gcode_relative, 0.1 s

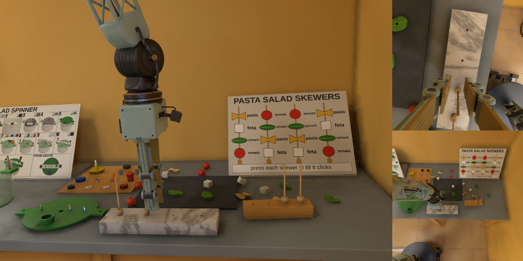R 611 247 78, 1 0 -100, -54 -84 -1, 30. Base. Camera 405 -496 404, 40 89 -21, 90 -42 -6

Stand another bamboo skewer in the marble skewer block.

G91 G1 X20.0 Y-7.7 Z7.0
